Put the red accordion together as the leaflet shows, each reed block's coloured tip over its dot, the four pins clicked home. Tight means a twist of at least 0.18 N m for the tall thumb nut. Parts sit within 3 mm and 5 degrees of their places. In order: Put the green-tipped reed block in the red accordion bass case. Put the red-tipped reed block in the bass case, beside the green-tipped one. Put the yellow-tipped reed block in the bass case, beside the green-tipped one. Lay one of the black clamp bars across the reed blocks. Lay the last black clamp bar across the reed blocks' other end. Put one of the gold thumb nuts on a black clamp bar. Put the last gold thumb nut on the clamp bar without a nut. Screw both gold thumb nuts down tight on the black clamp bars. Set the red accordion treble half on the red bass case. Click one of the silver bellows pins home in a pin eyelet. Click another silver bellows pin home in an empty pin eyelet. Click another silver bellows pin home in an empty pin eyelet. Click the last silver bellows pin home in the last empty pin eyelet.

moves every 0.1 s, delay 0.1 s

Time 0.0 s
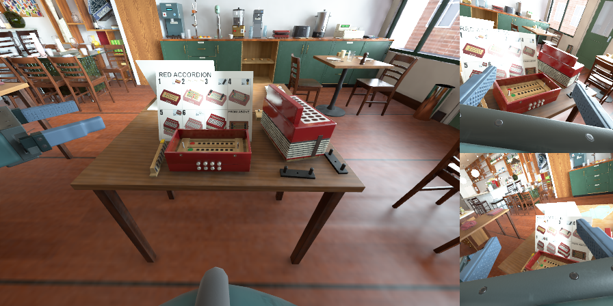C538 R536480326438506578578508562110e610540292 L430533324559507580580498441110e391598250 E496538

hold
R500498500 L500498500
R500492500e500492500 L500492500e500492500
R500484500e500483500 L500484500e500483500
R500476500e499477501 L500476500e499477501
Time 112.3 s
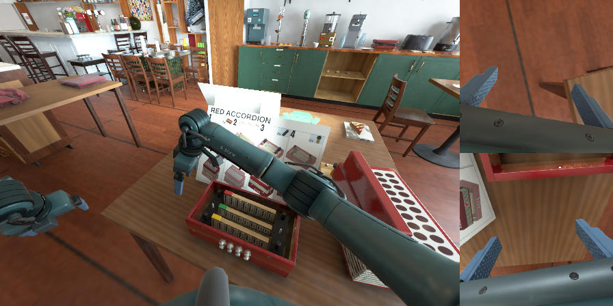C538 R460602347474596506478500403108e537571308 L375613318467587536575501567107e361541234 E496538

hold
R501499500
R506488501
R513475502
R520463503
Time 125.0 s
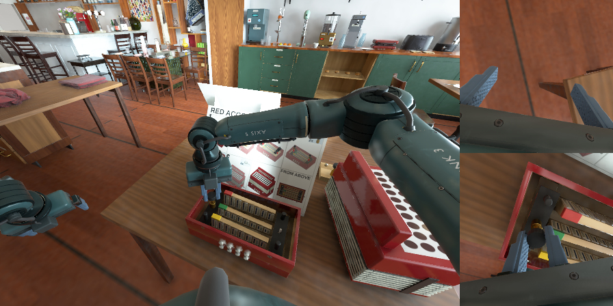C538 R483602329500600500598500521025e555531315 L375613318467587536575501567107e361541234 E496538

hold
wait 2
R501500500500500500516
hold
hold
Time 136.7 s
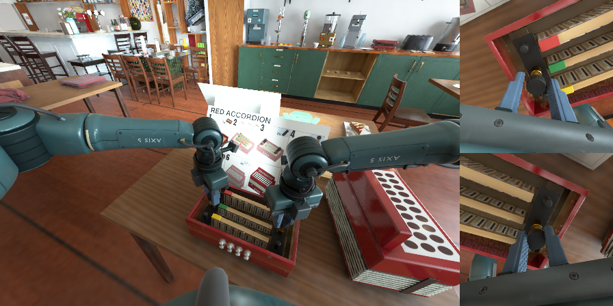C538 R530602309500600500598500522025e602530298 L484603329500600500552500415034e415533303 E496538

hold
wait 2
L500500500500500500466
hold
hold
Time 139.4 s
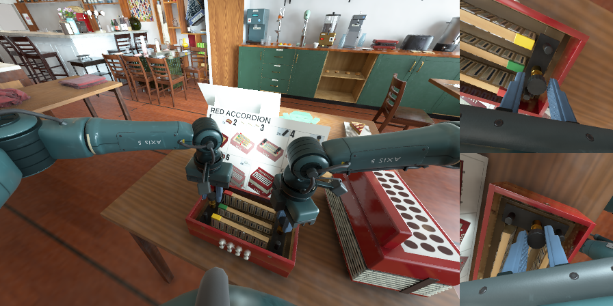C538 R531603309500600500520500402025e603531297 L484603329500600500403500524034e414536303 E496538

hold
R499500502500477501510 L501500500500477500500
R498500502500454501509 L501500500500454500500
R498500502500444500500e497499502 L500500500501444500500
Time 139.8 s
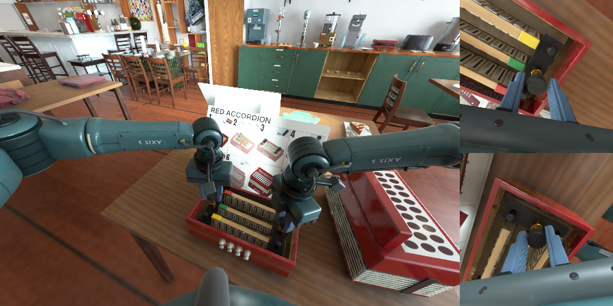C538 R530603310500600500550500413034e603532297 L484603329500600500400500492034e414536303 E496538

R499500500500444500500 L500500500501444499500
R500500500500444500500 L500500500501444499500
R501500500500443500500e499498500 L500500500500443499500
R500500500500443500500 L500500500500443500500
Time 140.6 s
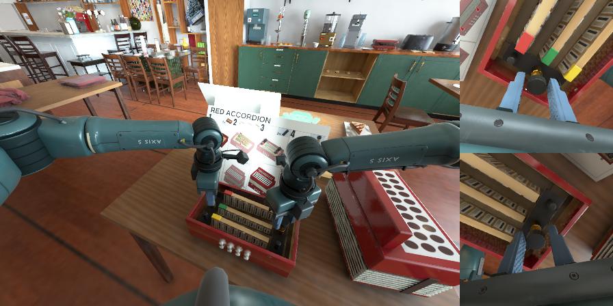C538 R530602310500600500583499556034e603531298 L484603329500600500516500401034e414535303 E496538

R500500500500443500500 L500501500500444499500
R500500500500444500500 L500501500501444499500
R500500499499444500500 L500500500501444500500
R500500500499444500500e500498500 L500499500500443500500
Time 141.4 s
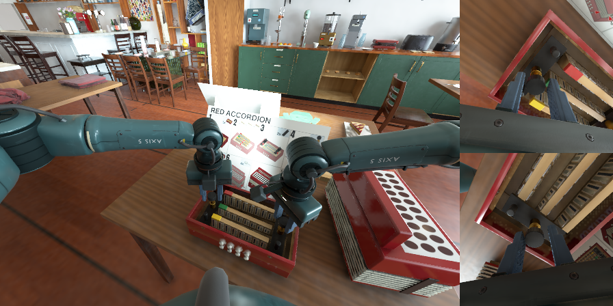C538 R530603310500600500438500578034e603531298 L484604329500600500597500523034e415534303 E496538

R500500500500444500500e499498500 L500500500500444500500
R500500500500443500500 L500500500500443499500
R500500500500443500500 L500500500500443499500e501496500
R500500500500444500500 L500500500501443500500
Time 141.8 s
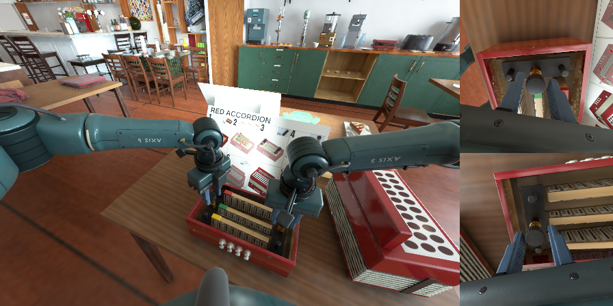C538 R530603310500600501400500507034e603531297 L484604329500600500549500587034e415533303 E496538

R500500500500451500467 L500500500501451500467
R500500500500489500500e500499500 L500500500500490500500
R500500500500531500500 L500500501499531500500
R501500501500553499500 L500500501499552500500
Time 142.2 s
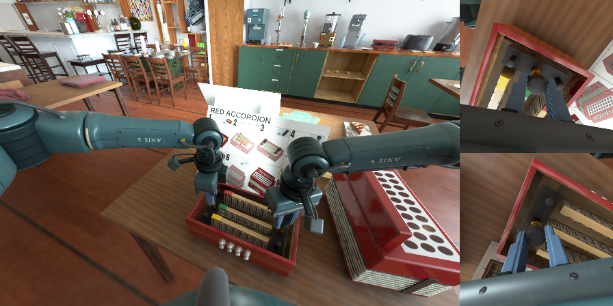C538 R530603310500600501401500489025e603531297 L484604329500600500532500595025e415533303 E496538

R500500501500557500500e498500501 L500500501500556500500
R500500501500556500500 L500500501500557500500
R499500501500556500500e498498501 L500500501500557500500
R499500501500556500500 L500500501500557501500
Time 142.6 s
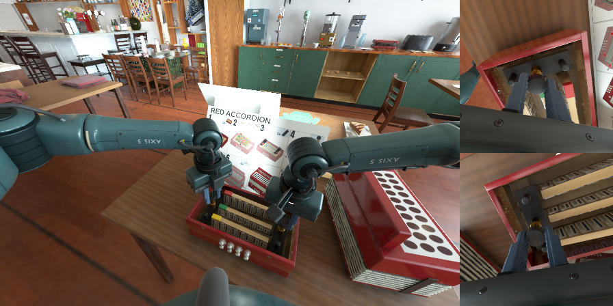C538 R530603310500600500424500565025e603531298 L484604329500600500591500542025e414534303 E496538

R499500501500557500500 L501500501499557501500
R498500501500557500500e499499501 L501500501499557501500
R498500502500556500500 L501500501500557500500
R498500502501556500500 L501500501500557500500e500500500
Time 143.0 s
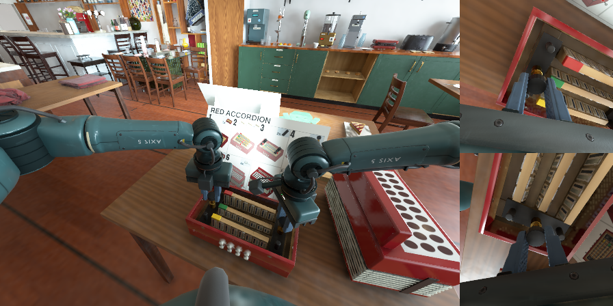C538 R531603309501600500496500600025e603531298 L484604329500600500592500462025e414535303 E496538

R498500503501557501500 L501500501500557500500
R498500503501557501500 L501500501500557500500
R498500504501556500500e499500501 L502500501500557500500
R498500504502557500500e499497501 L502500501499557500500
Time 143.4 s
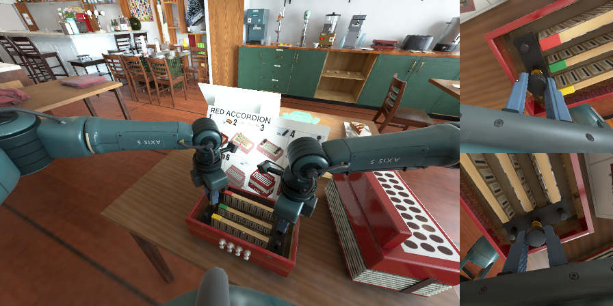C538 R531603309501600499571500570025e603532298 L484604329500600500534500406025e414536303 E496538

R498500504502557500500e498498501 L502500501499557500500
R499500505502557500500e500499500 L502500501500558500500
R499500505502556500500 L502500500499557500500
R500500505502556499500 L502500500499557500500
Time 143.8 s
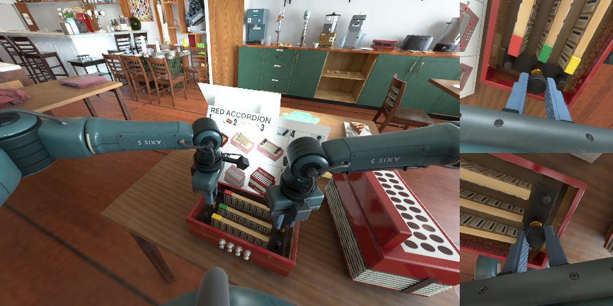C538 R530603309500600499600500496025e603531297 L484604329500600500454500411025e414536303 E496538

R500500505502556499500 L501500500499557500500
R500500504501557499500e499498501 L501500500499557500500e501498500
R500500504501557499500e499497501 L501500500499557501500
R501500504501557499500e498498501 L501500500499557501500
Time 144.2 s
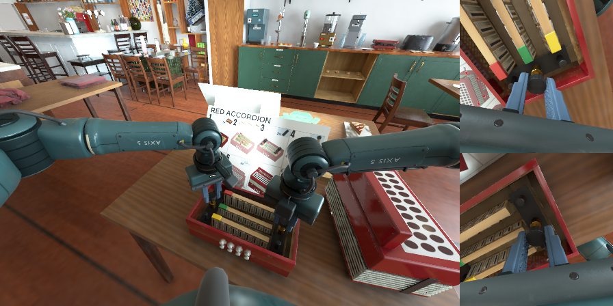C538 R530603309499600499565500424025e603531298 L484604329500600501404501474025e414536303 E496538

R501500503501553499500 L501500500499553501500
R501500503501534499500 L501500500499534501500
hold
hold
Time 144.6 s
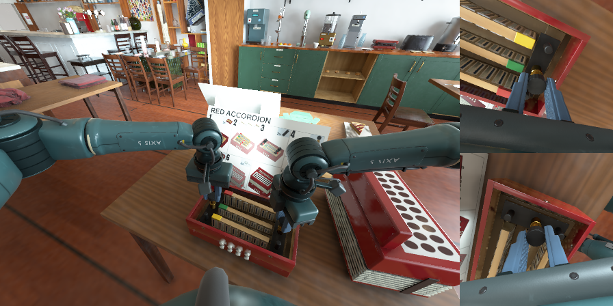C538 R530603309500600500520500402025e603532298 L484604329501600500403501524025e414537303 E496538

hold
R500500500500500500500
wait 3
R501500501500477500510 L500500500500477500510
R501500502500454500509 L500500500501454500509
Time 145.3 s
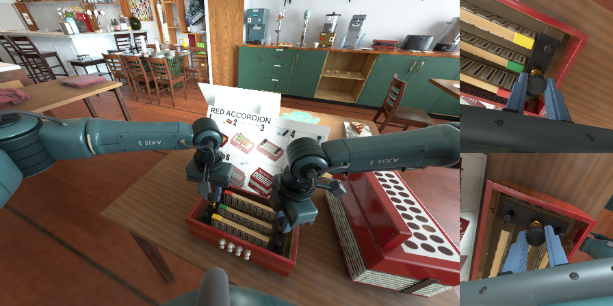C538 R530603309500600500522500403025e603532298 L484604329500600500402500521025e414537303 E496538

R501500502501444500500e499498500 L501500500501444500500
R500500501500444500500 L501500500500444500500
R500500500500443500500 L500500500500444500500
R500500500500444500500 L499501500500444500500
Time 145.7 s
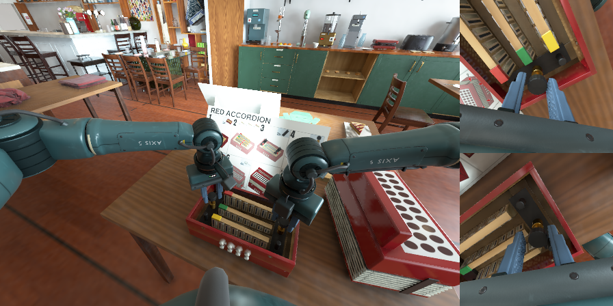C538 R530603310500600500586500448034e603532298 L484604329500600500417500444034e414537303 E496538

R500500500500444500500e500498500 L500500500501443500500
R500500500500444500500 L500500500501443500500
R500500500500443500500 L500500500501444500500e501496500
R500500499500443500500 L500500500501444499500
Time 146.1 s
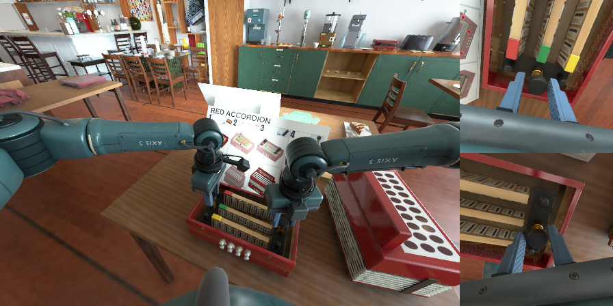C538 R530603310500600500596500528034e603532298 L484604329500600500485500401034e414536303 E496538

R500500500500444500500e500498500 L500500500501443499500
R500500500500444500500 L500500500500443500500
R500500500500444500500 L500500500500444500500
R501500500500444500500e501499499 L500500500500444500500
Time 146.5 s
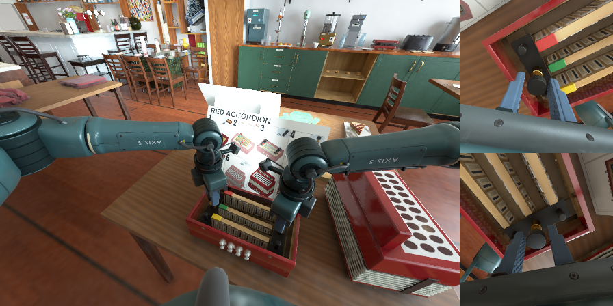C538 R530603310500600500544500590034e603532298 L484604329500600500563500422034e415535303 E496538

R500500500500444500500 L500500500501444499500
R500500500500443500500 L500500500501444500500
R500500500500444500500e499498500 L500500500500444500500e501495500
R500500500500444500500 L500500500500443500500
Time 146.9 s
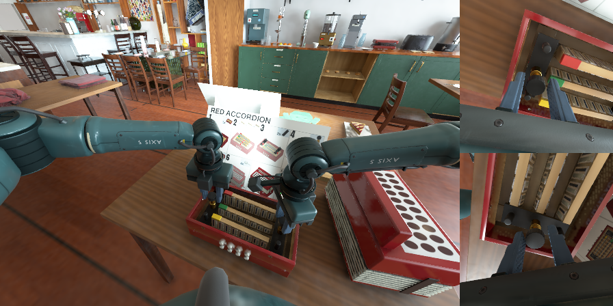C538 R530603310500600501465499594034e603531297 L484604329500600500600500492034e415534303 E496538

R500500500500443500500 L500500500501443500500
R500500500500443500500 L500500500501444500500
R500500500500444500500e500498500 L500500500501444499500
R500500500500444499500 L500500500500444499500
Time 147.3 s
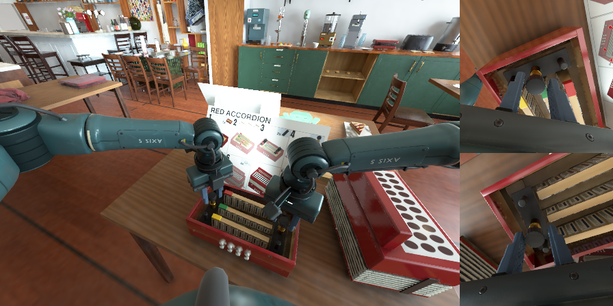C538 R530603310499600501407499537034e603531297 L484604329500600500573500568034e415533303 E496538

R500500500500443499500 L499500500500443500500
R500500500499451500467 L500501500500451500467
R500500500500490500500e500498500 L500500500500490500500
R500500500500531500500 L500500500500531500500
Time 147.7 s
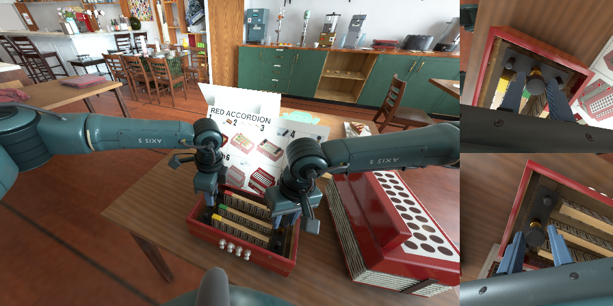C538 R530603310500600500405500468026e603531298 L484604329500600500511500599025e415533303 E496538

R500500500500552500500 L500500501500552500500
R500500500500557500500e500500500 L500500501500557500500
R499500500500557500500 L500500501499557500500
R499500500500557500500 L500500501499557501500
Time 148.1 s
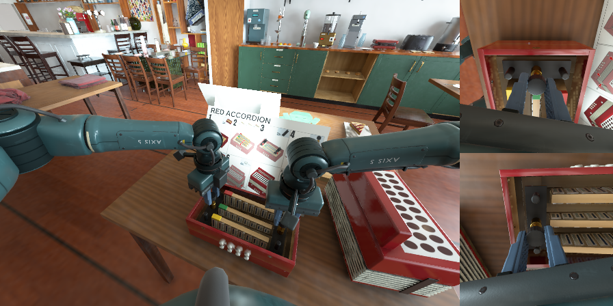C538 R530603310500600500408500539025e603531297 L484604329500600500574500567025e414535303 E496538

R499500500500557500500e499500501 L500500501500557501500e502499500
R498501500500557500500 L501500501500558500500
R498501501500557500500 L501500501500558501500
R498501501500556500500e499500501 L501500501500557501500
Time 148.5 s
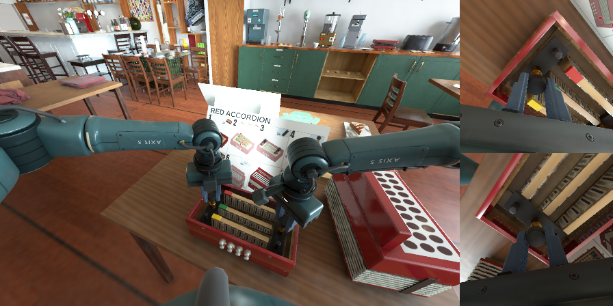C538 R531603309501600500466500594025e603532298 L484604329500600500600500491025e414535303 E496538

R498501501501557501500 L501500501500557500500
R498501502501557501500 L501500501500556500500
R498501502501557501500e500500500 L501500501500557500500
R498501503501557500500 L501500501499557501500
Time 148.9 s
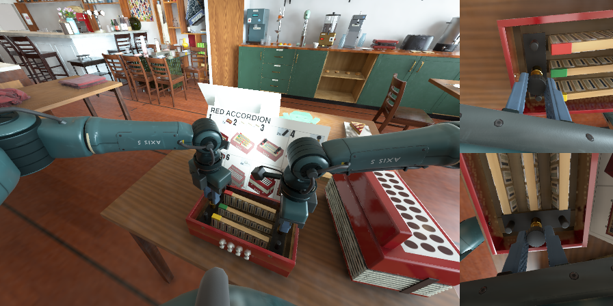C538 R531603309500600500546500589025e603531297 L484604329500600500561500421025e414536303 E496538

R498501503501557500500 L501500501499557501500
R498501503501557500500 L501500501500557500500e500499500
R498501503502557500500 L501500501499557500500
R499501504502556500500e500499500 L501500501499556500500
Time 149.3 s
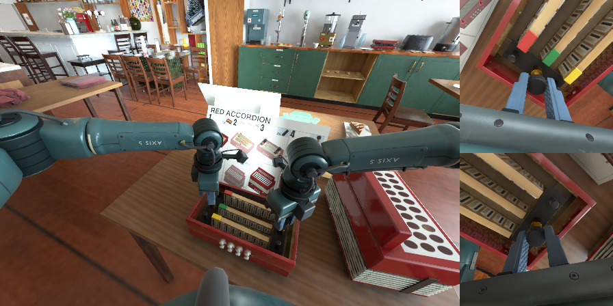C538 R530603309500600499596500526025e603532298 L484604329500600500483500401025e414536303 E496538

R499501504501557500500e498498501 L501500501499557500500
R499501504501557500500e498499501 L501500500499557500500
R500501504501557499500 L501500500499556500500
R500501503501557499500 L501500500499556500500
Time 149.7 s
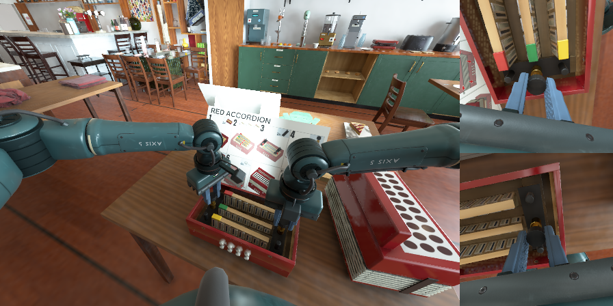C538 R530603309500600499585500447025e603532298 L484604329500600501416500445025e414537303 E496538

R500501503501557499500 L501500500499557501500
R501501503501553500500e499499500 L501500500499553501500
R501501503501534500500 L500500500499534501500
hold
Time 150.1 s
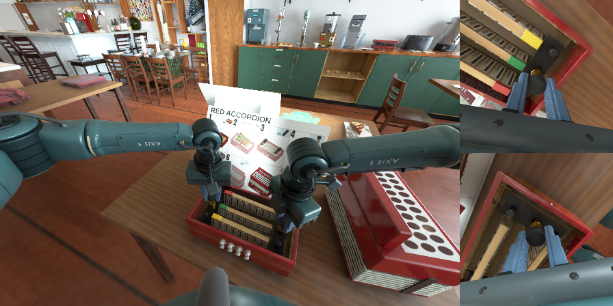C538 R530603309500600500525500403025e603532298 L484604329501600500402501519025e414537303 E496538

R501501502501503500500
hold
hold
R500500500500500500500
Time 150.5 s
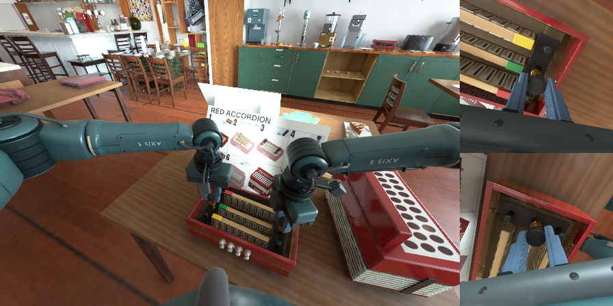C538 R530603309500600500519500402025e603532297 L484604329500600500403500523025e414537303 E496538

hold
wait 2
R501500501501477500510 L501500501500478500510
R501501502501454500509 L501500501500455500509
R500501502500444500500e498498501 L500500500500444500500
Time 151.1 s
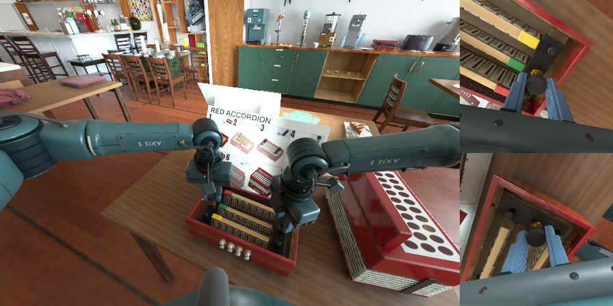C538 R530603309500600501549501413034e603532297 L484604329501600500400501492034e414537303 E496538

R500500501500443500500 L500501500501443500500
R500499500500444500500 L499500500501444500500
R500500500500444500500 L500500500500444500500
R500500500500444500500e500498500 L500500500500444500500
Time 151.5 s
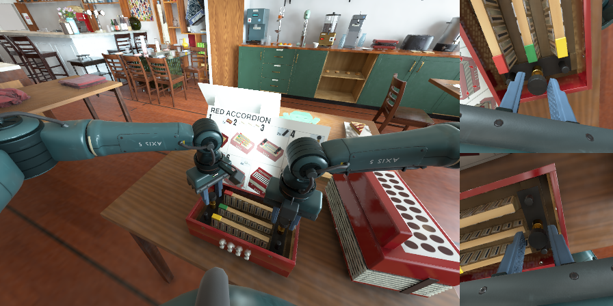C538 R530603310500600500597500477034e603532298 L484604329500600500438500422034e414537303 E496538

R500500500500443500500 L500500500500443500500
R500500500500443500500 L500500500501443500500e501496500
R500500500500444500500 L500500500501444500500
R500500500500444500500e498497501 L500500500501444499500
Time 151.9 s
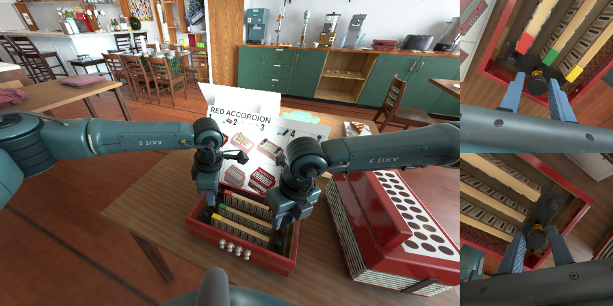C538 R530603310500600500583500556034e603531298 L484604329500600500516500401034e414536303 E496538

R500500500500444500500 L500500500501444499500
R500500500500444500500 L500500500500444500500
R500501500500444500500 L500500500500444500500
R500500500500443500500e499497500 L500500500501444500500
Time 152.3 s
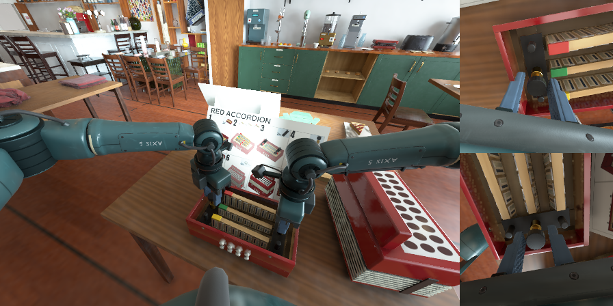C538 R530603310500600500516500599034e602532298 L484604329500600500583500444034e414536303 E496538

R500500500500443500500 L500500500501443500500
R500499500500443500500 L500500500500443499500
R500500500499444500500 L500499500500444499500
R500500500499444500500e500498500 L500500499500444500500e500496500
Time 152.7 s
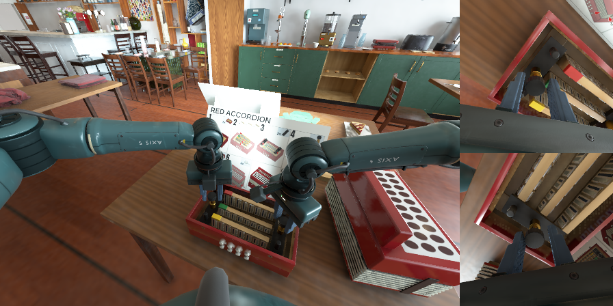C538 R530603310500600500438500578034e602531298 L484604329500600500597500523034e414536303 E496538

R500500500500444500500 L500500500501444500500
R500500500500443500500 L500500500501443500500
R500500500500444500500 L500501500500443500500
R500500500500444500500e500498500 L500500500500443500500
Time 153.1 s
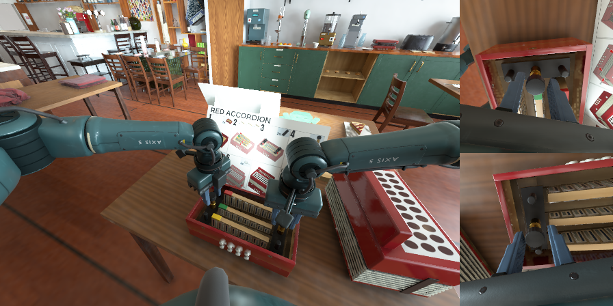C538 R530603310500600500400500508034e602531298 L484604329500600500549500587034e414535303 E496538

R500500500500451500467 L500500500500451500467
R500500500500489500500 L500500500500490500500
R500501500500531500500 L500501500500531500500
R500501500500552500500e500499500 L500501501500552500500
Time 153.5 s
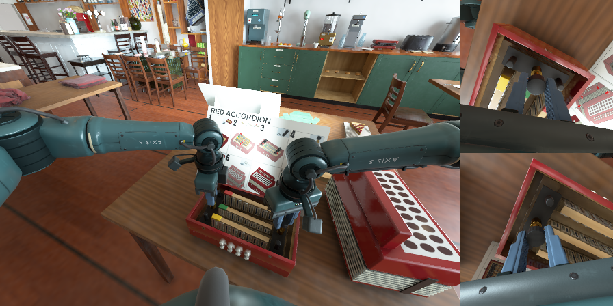C538 R530603310500600500401500489025e602531298 L484604329500600500531500595025e414535303 E496538

R499501500500557500500 L500501501500557500500
R499501500500557500500 L500501501500558500500
R498501500500557501500 L500501501499558500500
R498501500500557501500e499499500 L500501501499558500500
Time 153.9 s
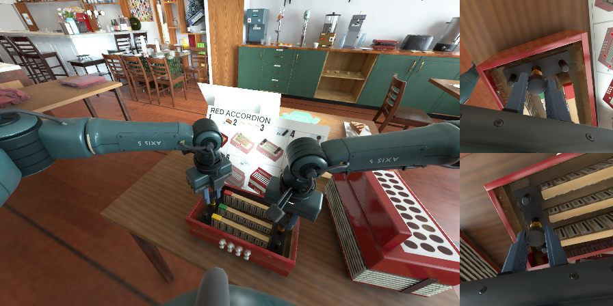C538 R531603310500600500424500565025e603531298 L484604329500600500591500542025e414536303 E496538

R498501500500557500500 L501501501499558501500e503499501
R497501501501557500500 L501501501500557501500
R497501501501557501500 L501501501500557500500
R497501501501557501500 L501501501500558500500
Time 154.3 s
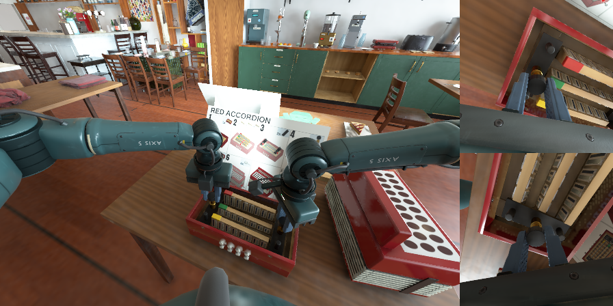C538 R531603309501600500496500600025e602531298 L484604329500600500592500462025e414536303 E496538

R497501502501557501500e501501500 L501501501500558500500
R497501502501557501500 L501501501499558500500
R497501503502557501500 L501501501499558501500
R497501503502557501500e500500500 L501501501500558500500
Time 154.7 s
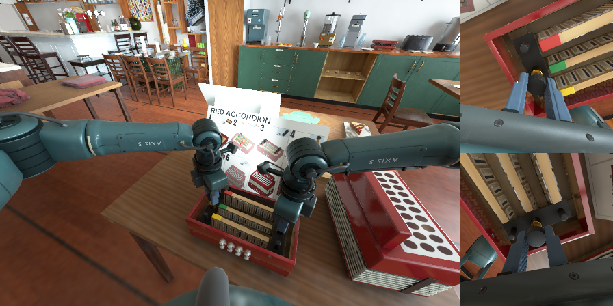C538 R531603309501600499570500571025e603532298 L484604329500600500535500406025e414537303 E496538

R498501503502557500500 L501501501500557500500
R498501504501557500500 L501501501499557500500
R498501504501557500500e499500501 L501501501499557500500e500498500
R499501504502557500500e498499501 L501501501499557500500
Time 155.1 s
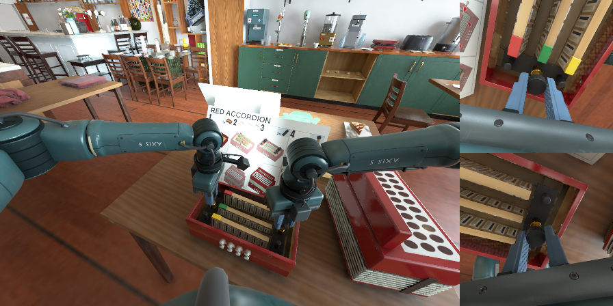C538 R530603309500600499600500497025e603532298 L484604329500600500454500411025e414537303 E496538

R499501504502557500500e498500501 L501501501499557500500
R499501504501558500500e498501501 L501501501499558500500
R500501504501558500500e500501500 L501501501499558501500
R500501504501557500500e500501500 L501501501499557501500
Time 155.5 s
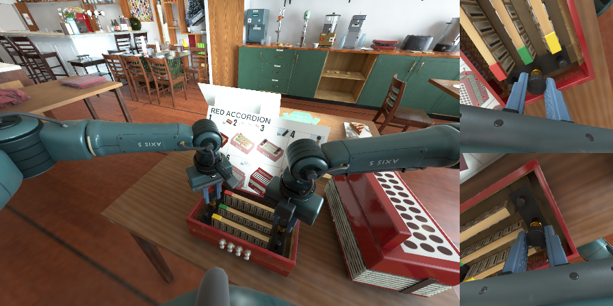C538 R530603309500600500566500425025e603532298 L484604329501600501404501473025e414537303 E496538

R500501503501554499500e500501501 L501501501499554501500
R501501503501534499500 L500501501500534501500
R501501503500514500500 L500501501500514501500
hold
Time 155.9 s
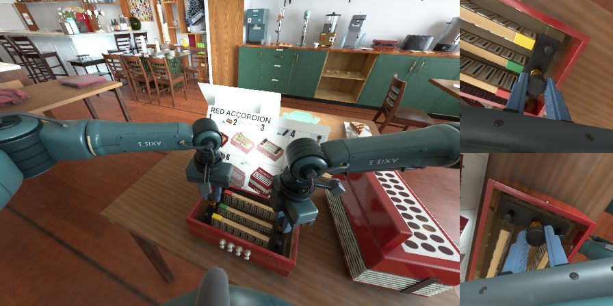C538 R530603309500600500521500402025e603532298 L484604329501600500403501524025e414537303 E496538

hold
R500500501500500500500
hold
hold
hold
R500500500
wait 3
R500500501500496500510 L501501501500496500510
R500500501500477500509 L500501501500477500509
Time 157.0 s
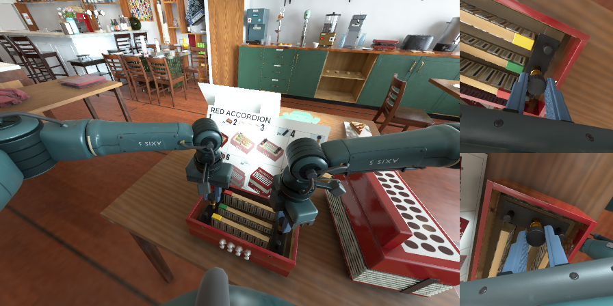C538 R530603309500600500521500402025e603532298 L484604329500600500403500524025e414537303 E496538

R501501502500457500500 L500500500501456500500
R501501501500446500500e499499500 L500500500501446500500
R500500500500443500500 L500500500500444500500
R499500500500444500500 L500500500500444500500
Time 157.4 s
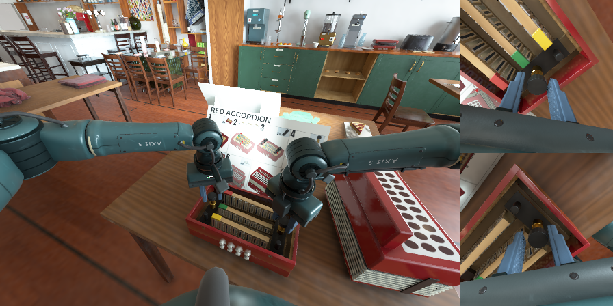C538 R530603310500600500574500433034e603532298 L484604329500600500407500462034e414537303 E496538

R500500500500444500500e500498500 L500500500500443500500
R500500500500444500500 L500500500501444500500
R500500500500443500500 L500500500501443500500e500497500
R500500500500443500500 L500500499501443500500
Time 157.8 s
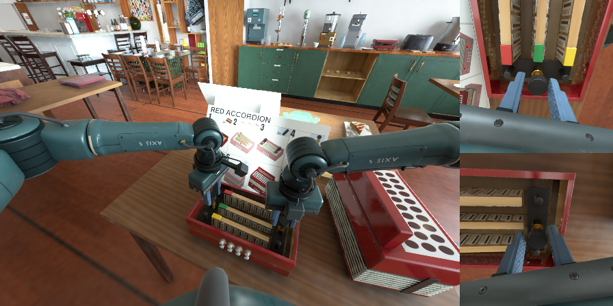C538 R530603309500600500600500508034e602531298 L484604329500600500465500406034e414537303 E496538

R500500500500443500500 L500500500500443499500
R500501500500444500500 L500501500500444499500
R500500500500444500500e501497499 L500500500501444500500
R500500500500443500500 L500500500501444500500e501495500
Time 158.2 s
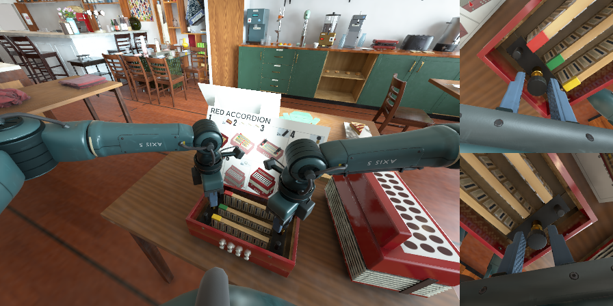C538 R530604310500600500562500579034e602532298 L484605329500600500545500411034e414538303 E496538

R500500500500443500500 L500499500501443500500
R500500500500444500500 L500499500500443499500
R500500500499444500500 L500501500500444499500
R500500500499443500500 L500500500500444500500
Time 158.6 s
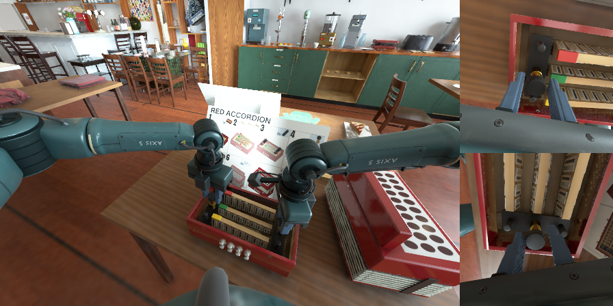C538 R530604309500600501484499599034e602532298 L484605329500600500596500473034e414536303 E496538

R500500500500443500500e499498500 L500500500500443500500
R501500500500443500500 L500500500501443500500
R500499500500444500500 L500500500501443500500
R500500500500444500500 L500500500500444500500e501495500
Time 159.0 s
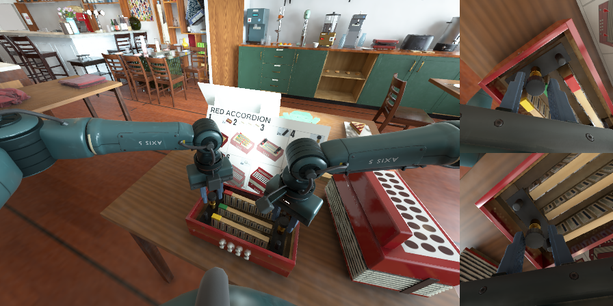C538 R530603310500600500416500554034e602531298 L484604329500600500585500552034e414536303 E496538

R500500500500444500500 L500500500500444500500
R500500500500443500500e499496500 L500500500501443500500
R500500500500451500467 L500500500501451500467
R500500500500489500500 L500500500500490500500
